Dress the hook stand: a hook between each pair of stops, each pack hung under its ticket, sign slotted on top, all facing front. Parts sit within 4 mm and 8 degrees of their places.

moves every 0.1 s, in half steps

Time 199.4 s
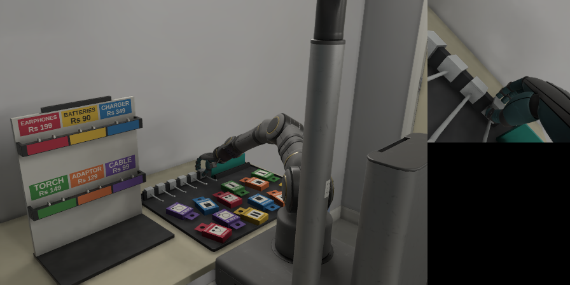C520 R490662613481596522437471572029t519536604i518576606m503577605e551590524

hold
hold
hold
Rt497512495i500494500m500494500
hold
Rt498511495i500494500
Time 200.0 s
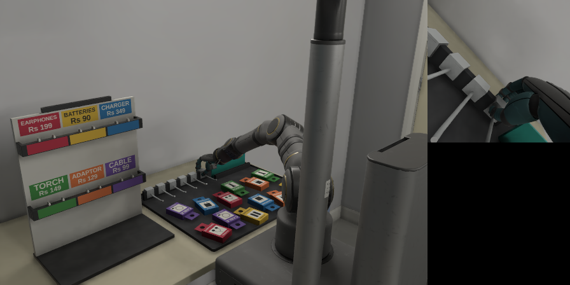C520 R490663613481596522437471572018t516542602i518573606m503573605e551591524

Rt499511494i500494500m500495500
Rt498511494i501494500m500494500
R500498500t497511493m500494499
Rt497511493
Rm500495499
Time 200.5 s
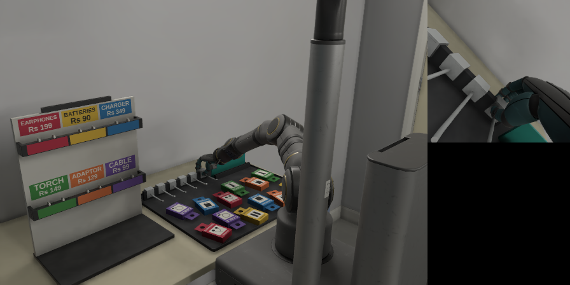C520 R490663613481596522437471572017t514543601i518572606m503572605e551591524

hold
hold
R500478500
R500458500
R500440497
R498436494
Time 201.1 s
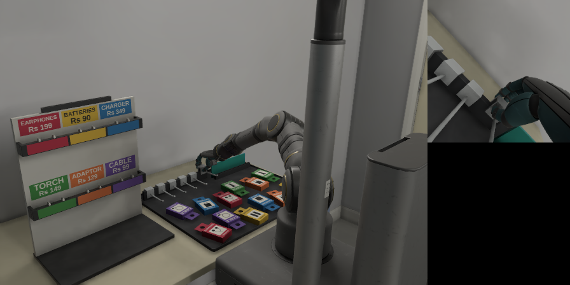C520 R490658613481596522437471572017t513543600i518572606m503573605e551587523

R491430482496498498500
R481426462494496495500
R468424434488494491500
R458426411485492486500
R452430396482492486500
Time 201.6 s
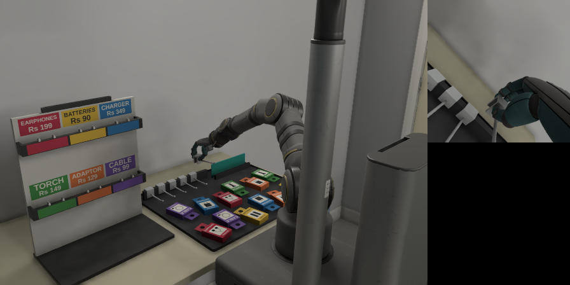C520 R485643604484597517434477571017t512544600i519572606m503574605e547571517

R449434389482494486500
R449440386485494486500
R448444381485496486500
R450448377488496487500
R450452377489496488500
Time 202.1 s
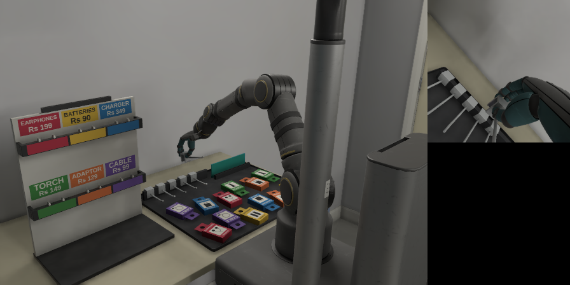C520 R475631580493600505429491570017t512544600i519572606m503574605e538554501

R452456376490496490500
R452458376490496490500
R452462373491496492500
R452464373494496492500
R451470372495498494500
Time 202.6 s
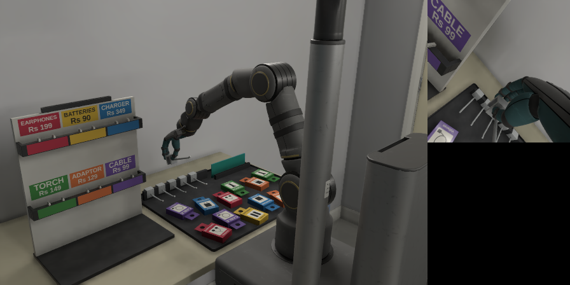C520 R465622553499600499427500568017t512544600i519572606m503574605e535545484

R448472374496498495500
R441476375
R434478379499498498500
R423482385500498500500
R414486392501498502500
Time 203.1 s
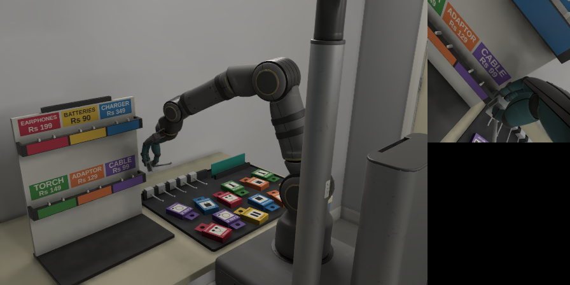C520 R453618527502600498426502567017t512544600i519572606m503574605e534542472

R405490397502500503500
R400492400505502506500
R397494403508504507500
R396496405510504510500
R396496405511504512500
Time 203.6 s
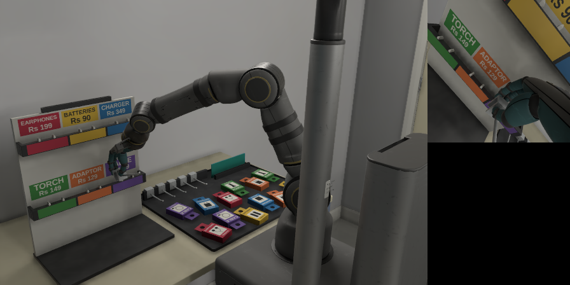C520 R432616506499600503427497568017t512544600i519572606m503574605e525545467

R399498406514504515500
R401500405515506516500
R399504406517506520500
R398510414518506521500
R400516430518506521500
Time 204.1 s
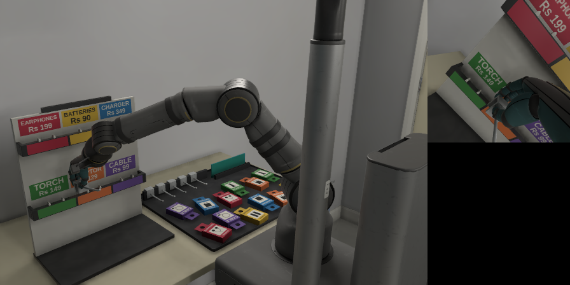C520 R410617487488598514431482570017t512544600i519572606m503574605e511553457

R410522470513504518500
R428524507
R455518524
R480510520
R494502509
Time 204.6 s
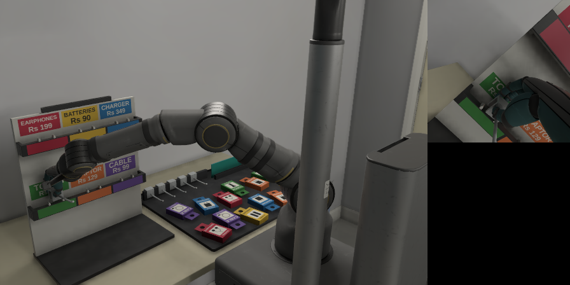C520 R396621485481596520434473570017t512544600i519572606m503574605e501564455

hold
hold
R501498502
R500502503503506500500
R494508505507518502500
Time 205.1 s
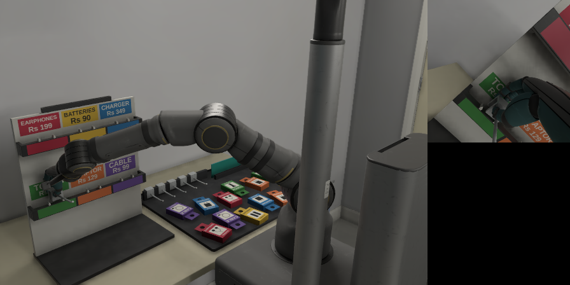C520 R396621485481596521435472571017t512544600i519572606m503574605e501565455

R491514504508522504500
R492518503
R497518502
R501520502
R501524502
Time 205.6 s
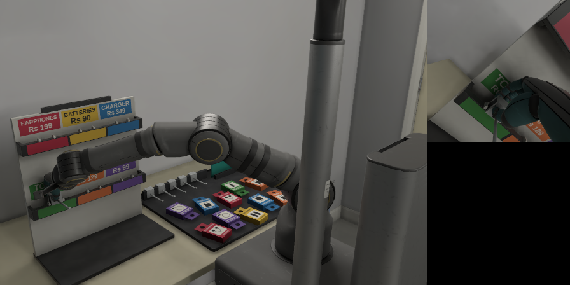C520 R395625486482595525442469575017t512544600i519572606m503574605e497570452

R501526502
R502528503
R502528503
R501524502
R501514502
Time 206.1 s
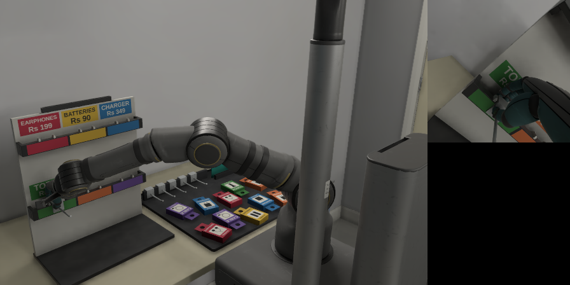C520 R395631486482595525442469575017t512544600i519572606m503574605e497572452

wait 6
R502498503
hold
hold
hold
Rt502491504i500504500m500503500
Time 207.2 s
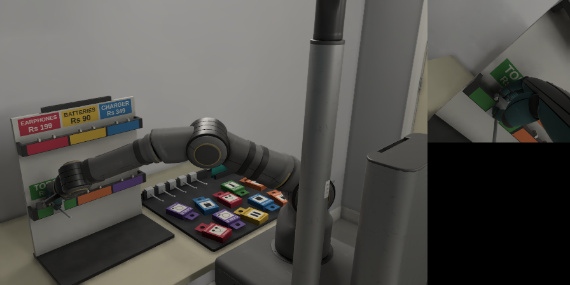C520 R395631486482595525442469575017t512544600i519572606m503574605e496572452

Rt502488505i500505500m500505500
Rt502488504i500506499m500506500
Rt502491503i500503500m500503500
Rt503499500i499500500m501500500
Rt504502500m501498500
